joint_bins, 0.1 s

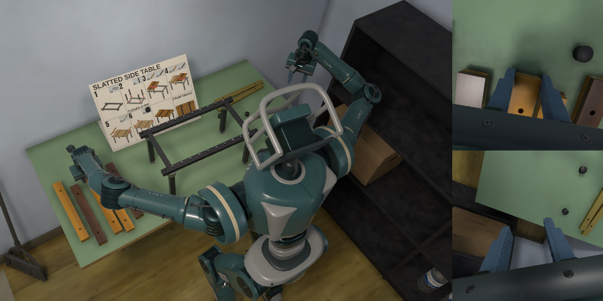R joints 83 71 -59 99 -89 114 -98, 422 -407 273, 1 0 -100, 82 58 0, 42. L joints 88 45 -123 49 -68 52 0, 596 457 16, 20 0 -98, 0 -100 0, 33. Torso joints 367. Base. Camera -361 558 1416, 45 -37 -81, -55 -83 7

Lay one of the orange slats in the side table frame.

128 128 128 128 128 128 128 98 128 128 128 128 128 128 128 1 128 128 128 128
